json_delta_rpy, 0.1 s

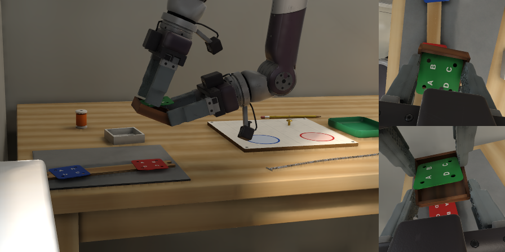R 548 8 103, 66 69 -30, 72 -70 -1, 71. L 574 37 138, 25 26 -93, 73 -68 0, 59. Camera -19 883 335, 50 -83 -24, -85 -52 3

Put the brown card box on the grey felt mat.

{"right": {"grip": 0.65}, "left": {"position": {"x": 0.4, "y": 0.1, "z": -1.3}, "grip": 0.57}}
